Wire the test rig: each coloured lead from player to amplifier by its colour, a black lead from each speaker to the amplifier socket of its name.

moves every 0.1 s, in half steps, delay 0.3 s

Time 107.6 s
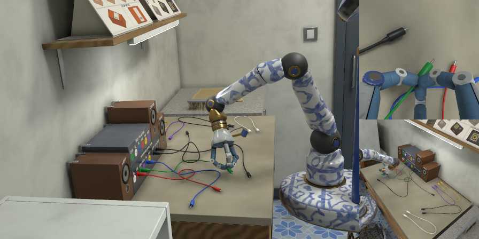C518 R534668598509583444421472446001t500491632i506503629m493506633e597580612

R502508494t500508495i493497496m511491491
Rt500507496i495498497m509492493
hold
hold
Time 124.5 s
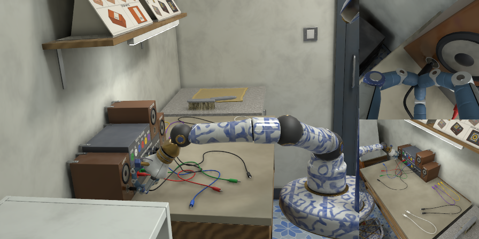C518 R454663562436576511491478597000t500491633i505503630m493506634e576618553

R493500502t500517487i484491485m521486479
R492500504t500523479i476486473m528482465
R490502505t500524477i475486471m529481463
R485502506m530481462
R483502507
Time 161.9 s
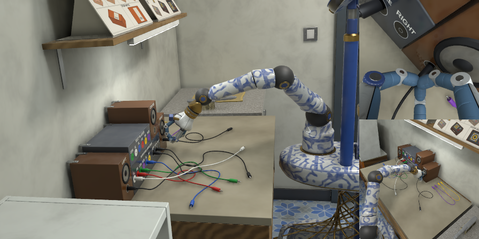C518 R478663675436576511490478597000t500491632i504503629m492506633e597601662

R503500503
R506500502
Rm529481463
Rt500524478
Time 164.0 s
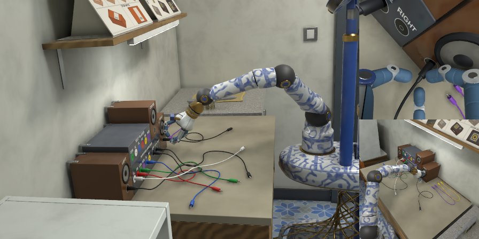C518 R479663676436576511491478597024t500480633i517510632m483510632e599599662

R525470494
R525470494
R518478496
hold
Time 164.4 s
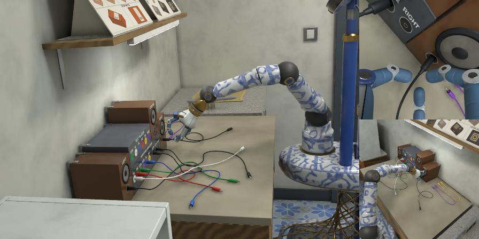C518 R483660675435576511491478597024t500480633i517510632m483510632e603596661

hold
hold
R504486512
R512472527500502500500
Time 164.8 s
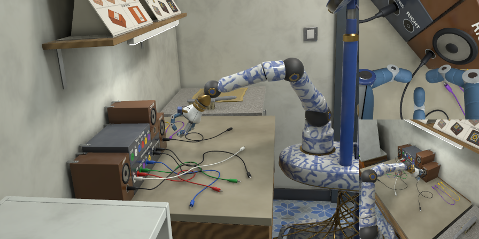C518 R487655674436576511491478597024t500480633i517510632m483510632e608593661

R527456553500510500500
R540452577501518498500
R550466597501524496500
R552486608501526496500
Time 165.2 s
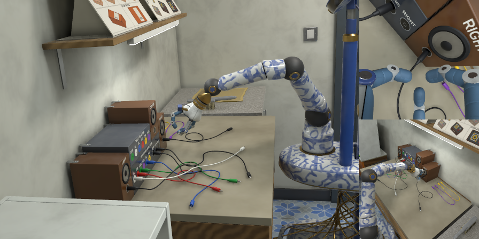C518 R488652677436576512492478597024t500480633i517510632m483510632e609592663

R556496611501530496500
R558500616501532496500
R557500614501534496500
R555500613501536496500e497504495
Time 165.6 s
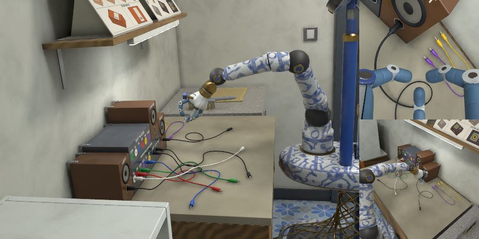C518 R498645696439576521506478597024t500480633i517510632m482510632e615586667

R556498611502536494500
R557498614502538494500
R554500615501540496500
R554500615499540496500
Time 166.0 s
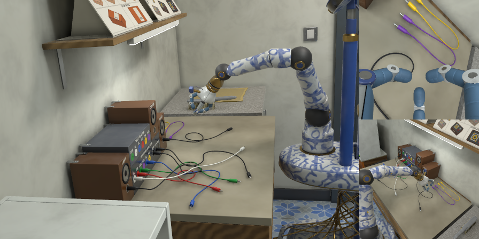C518 R510645721448578535529478593024t500480633i517510632m482510632e618584669

R556500616499540496500
R556500616499540496500
R553500613499538496500
R555500613499540496500
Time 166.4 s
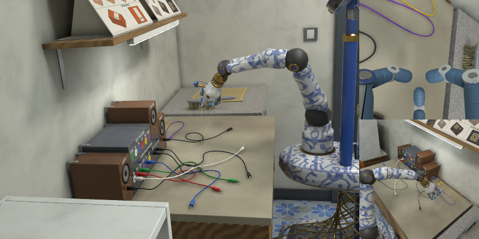C518 R523645745462579547553476582024t500480633i517510632m482510632e613586670

R555498613499538496500
R553498613499538496500
R554500615499538497500
R554500615499536497500
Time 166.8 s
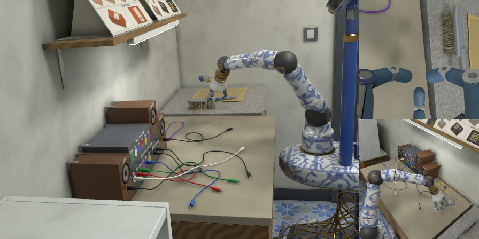C518 R535646770480581555574476563024t500480633i517510632m482510632e603589676

R556500616499534497500
R554500615499534497500
R554500615498532499500
R556500616498528499500
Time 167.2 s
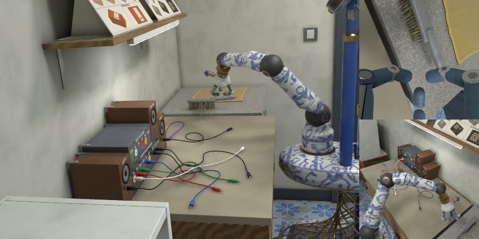C518 R548645795498582557587474541024t500480633i517510632m482510632e592594690

R556500616498526499500
R556504611498524499500
R548516596500520500500
R540526577500514500500
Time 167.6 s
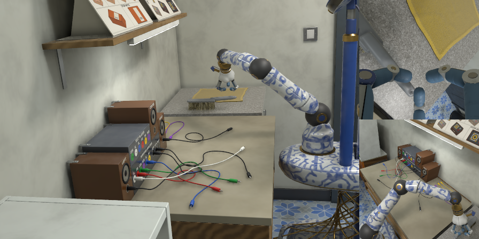C518 R560645819512583554594473520024t500480633i517510632m482510632e585601711

R525524551502508501500
R515516530
R506506513
hold
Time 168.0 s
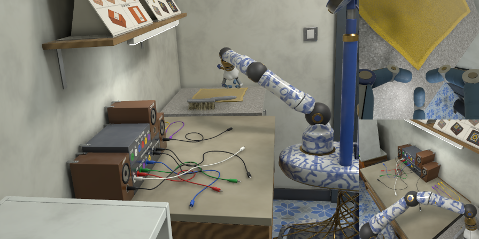C518 R570649840521584550596473506024t500480633i517510632m482510632e585609733

hold
hold
hold
B500503500
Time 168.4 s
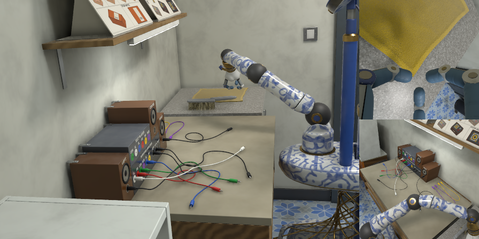C518 R572651844521584550596473504024t500480633i517510632m482510632e586611736

B499508500
B498514500
B497520500
B497525500
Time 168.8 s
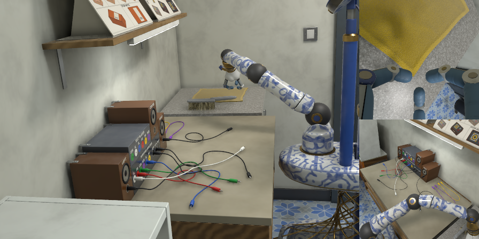C518 R572651843521584550596473504024t500480633i517510632m482510632e585611736

B497530500
B496535500
B495540500
B494544500
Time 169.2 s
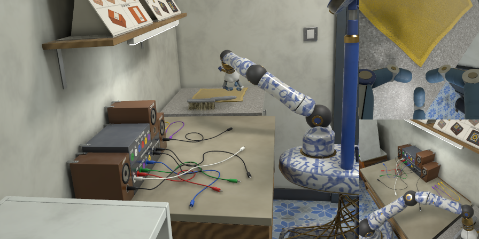C518 R570651834521584550596473504024t500480633i517510632m482510632e584611728

B494547500
B494550500
B494553500
B493556500
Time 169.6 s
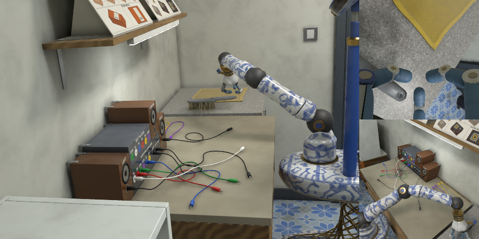C518 R566651817521584550596473504024t500480633i517510632m482510632e580611711

B493556500
B493558500
B493558500
B492559500
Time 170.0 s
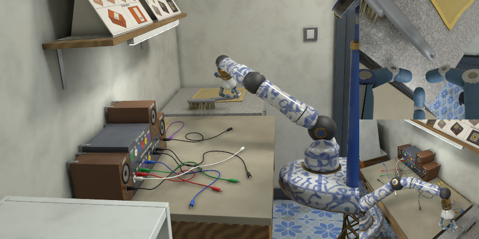C518 R561651794521584550596473504024t500480633i517510632m482510632e575611689

B492558500
B493557500
B494555500
B494553500
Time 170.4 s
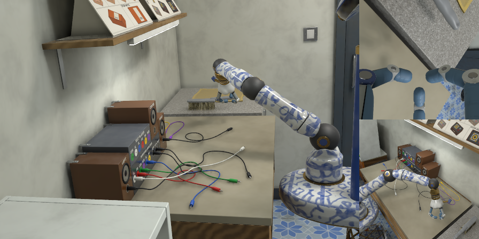C518 R556651769521584550596473504024t500480633i517510632m482510632e570611665

B494549500
B494546500
B495542500
B495538500
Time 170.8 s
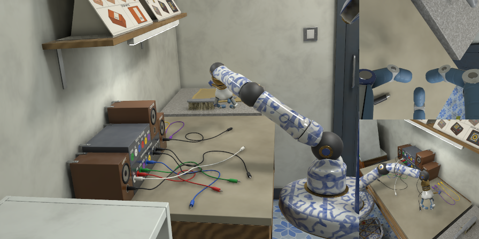C518 R551651746521584551596473504024t500480633i517510632m482510632e564611641

B496533500
B496528500
B497522500
B498517500
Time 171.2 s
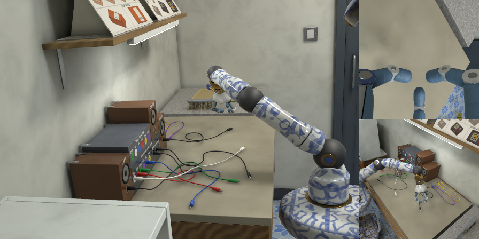C518 R547651729521584550596473504024t500480633i517510632m482510632e561611623

B499511500
B500506500
hold
hold
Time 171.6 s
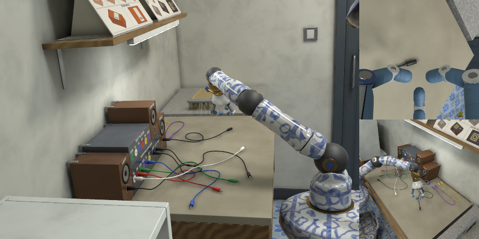C518 R545651720521584551596473504024t500480633i517510632m482510632e558611613

hold
hold
R501514503
R504532506
R506550508
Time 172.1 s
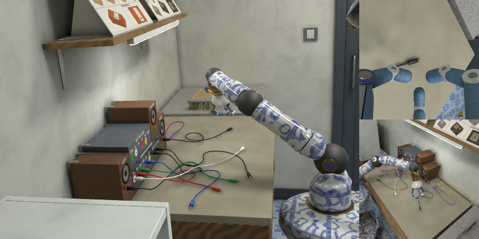C518 R545651720521584550596473504024t500480633i517510632m482510632e558611612

R505558510
R504548508
R504532506
hold
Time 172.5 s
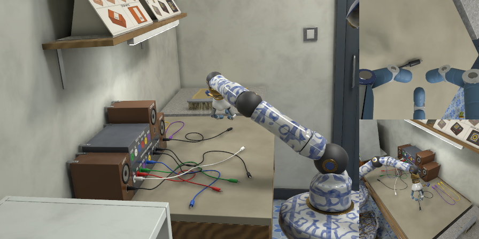C518 R546657721521584550596473504024t500480633i517510632m482510632e557612612

R500504500
hold
hold
R502508507498500499500
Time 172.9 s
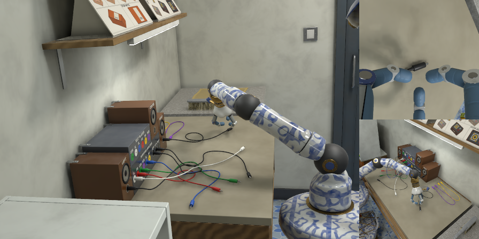C518 R546665722521584550596473504024t500480633i517510632m482510632e556614612

R504518512
R507528517
R508532515
R507532511
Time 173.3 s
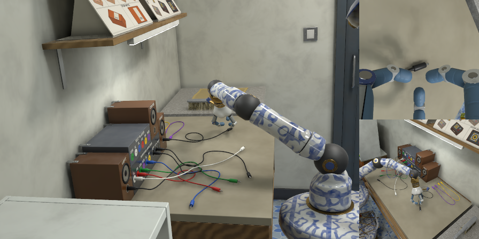C518 R546665722521584550596473504024t500480633i517510632m482510632e556615613

R504530506
R500524500
R498516499
R500512500
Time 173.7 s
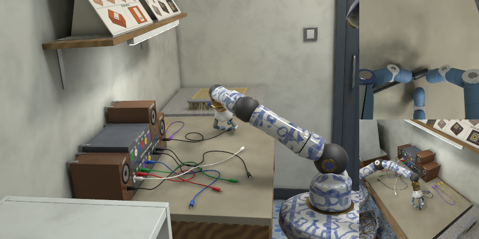C518 R548672726522584550596473505024t500480633i517510632m482510632e555618616

hold
Rm499498501
hold
R500510500
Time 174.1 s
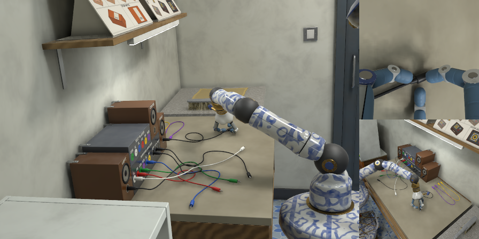C518 R548675726521584550596473504023t500481632i517510632m483511632e555619616

R500508500
R500504500m499497501
Rt500498501
Rt500499501m498497501
hold
Rt500499501
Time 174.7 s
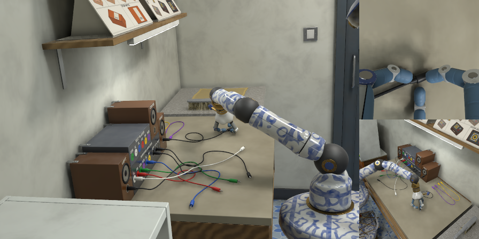C518 R548674726521584550596473504023t500480632i517510632m484510633e555618616

Rt500500501i499500500m500498500
Rt500505500i496498500m504497500
hold
Rt500505500i496497500m504497500
Rt500504500i496497500m504497500
Rt500504500i496497500m504497500
Rt500502500i501500500m502499500
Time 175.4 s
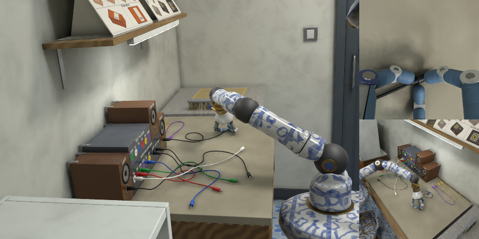C518 R548675726521584550596473505016t500484632i514508632m487508633e555618616

Rt500502499i496498499m503498498
Rt500503498i494497497m506497496
Rt500503498
hold
hold
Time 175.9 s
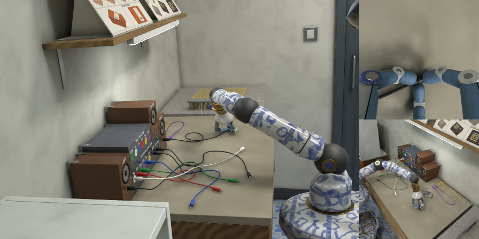C518 R548675726521584550596473505012t500487633i513507633m489507633e555618616

R499492502
R499482502
R502470501t500503498i498499499m505497496
R500464500t500504498i497498499m505497497
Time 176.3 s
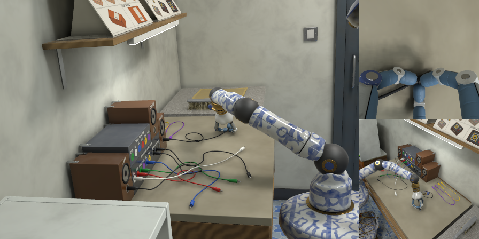C518 R548675726522584550596473505008t500487632i509505630m489507633e555619616

R500462500i497498498m505496496
R500462500t500505498i497498499m506495496
R500462500
R500466500t500504498i499500500m505496497
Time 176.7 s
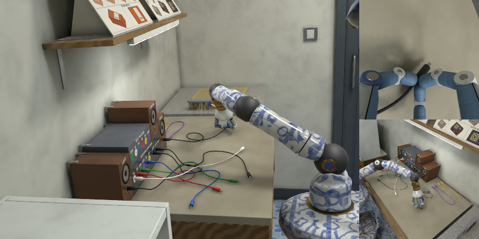C518 R548669726521584550596473505004t500489632i507504629m492506632e556617616

R500480500t500504497i498499499m506495496
R500492500t500505497i496498498m508494495
Rt500506496i495498497m509493493
hold
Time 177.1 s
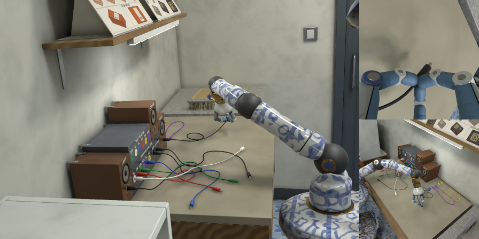C518 R548661726522584550596473505002t500490632i506503629m492506632e558615617

R499498497t500507496i495498497
R493490489500498500500
R484480473500494500500
R466478444502480501500
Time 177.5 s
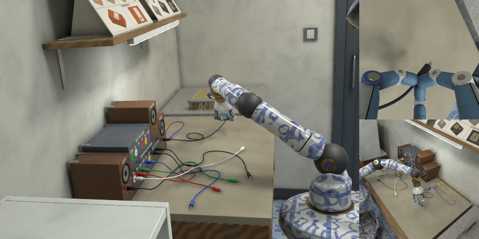C518 R548660726522584550596473505001t500490632i505503630m492506633e558614617

R448480417504466501500e491446400
R440486402506454502500e506436388
R437494397506446502500t500508495i493497496m510492492e528428391
R438496395503440503500t500509494i492496494m512491490e551426410
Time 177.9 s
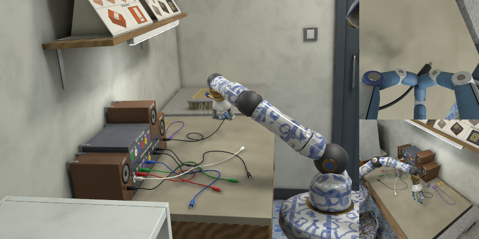C518 R544657720518584552596473511001t500490633i505503630m492506633e557610610

R439498398503438503500t500510493i491495493m513491489
R442498403503436505500
R442498407503436505500
R442498409500438506500
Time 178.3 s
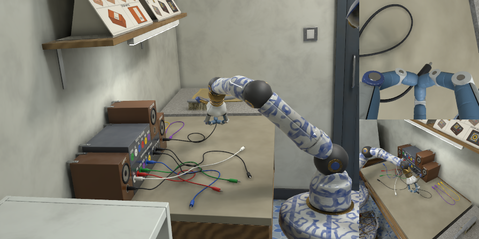C518 R530655699494582558585474545001t500490633i505503630m492506633e563595587

R437498410500438506500
R432496412500436506500
R422496417498436506500
R408496434497442508500
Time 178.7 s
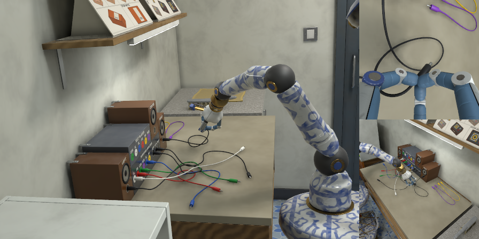C518 R516655678465579550556475579001t500490633i505503630m492506633e580582581

R399502454497448508500
R411520481496460505500
R430534500497470503500
R453534508497484503500
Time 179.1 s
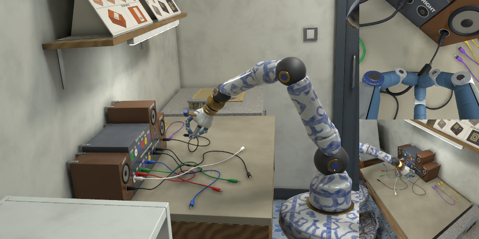C518 R498654660443577529516476596001t500490633i505503630m493506633e587579586

R477528507
R492516504t500509494i493496495m511491490
Rt500507495i494497496m510492492
hold
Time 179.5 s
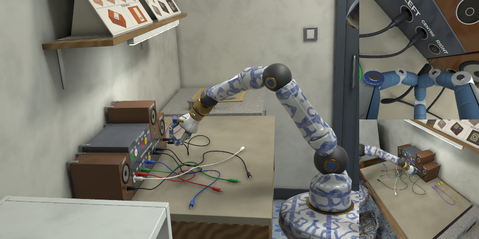C518 R483660657437576515495477597001t500490633i505503630m493506633e578585594

hold
R497500501500498500500
R490498499501496503500
R482496496501496504500e490504499
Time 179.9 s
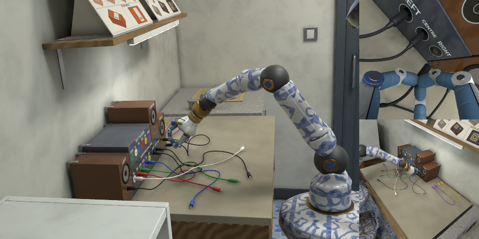C518 R482662657436576514495477597001t500490633i505503630m493506633e577586595

R478498497501498504500
R479500499501498504500
R487504502
R492504506
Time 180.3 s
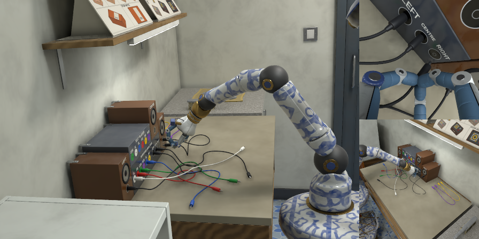C518 R480661657435575513493477597001t500490633i505503630m493506633e576587596

R492504506
R494504504
R495504503
R493502502t500508495
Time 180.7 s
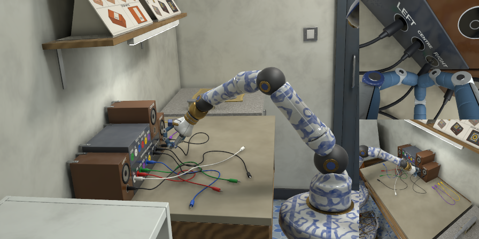C518 R476662657433573513493477597001t500490633i505503630m493506633e573588597

R491500501t500509494i492496495m511491490
R489500501i491495494m513491489
Rt500510493i491495493m513490488
hold
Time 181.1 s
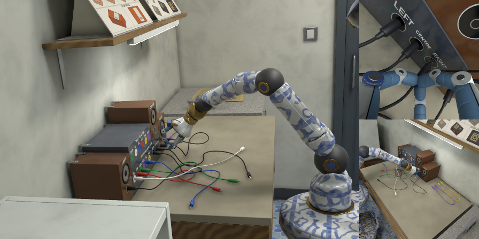C518 R476662658433573513493477597001t500490633i505502630m493506633e573589597

R495500503
hold
Rt500513491i488494490m516489485
R493502502t500519484i480489480m524484473
